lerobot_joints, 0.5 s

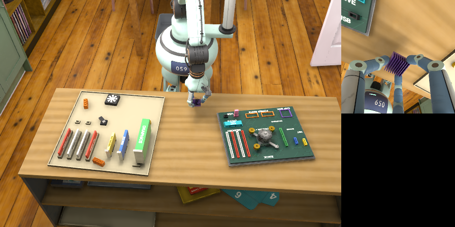R joints -9 24 120 -3 32 99, 414 65 97, 0 -1 -100, 5 -100 1, 41, tips 0 -28 146, 24 14 147, -26 15 146. Torso joints 320. Base. Camera 1474 85 1176, -67 -9 -74, -8 100 -4
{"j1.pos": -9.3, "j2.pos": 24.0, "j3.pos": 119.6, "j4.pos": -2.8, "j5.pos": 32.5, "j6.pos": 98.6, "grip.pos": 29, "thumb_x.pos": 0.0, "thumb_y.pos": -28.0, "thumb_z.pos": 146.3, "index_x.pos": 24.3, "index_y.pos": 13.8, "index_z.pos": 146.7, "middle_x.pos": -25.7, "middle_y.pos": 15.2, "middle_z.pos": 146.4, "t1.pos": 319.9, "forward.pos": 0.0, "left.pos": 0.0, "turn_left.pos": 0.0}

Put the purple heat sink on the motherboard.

{"j1.pos": -25.1, "j2.pos": 27.5, "j3.pos": 112.7, "j4.pos": -3.3, "j5.pos": 36.4, "j6.pos": 112.4, "grip.pos": 19, "thumb_x.pos": 0.0, "thumb_y.pos": -24.0, "thumb_z.pos": 145.1, "index_x.pos": 17.5, "index_y.pos": 11.4, "index_z.pos": 144.7, "middle_x.pos": -19.1, "middle_y.pos": 12.6, "middle_z.pos": 144.5, "t1.pos": 319.9, "forward.pos": 0.0, "left.pos": 0.0, "turn_left.pos": 0.0}
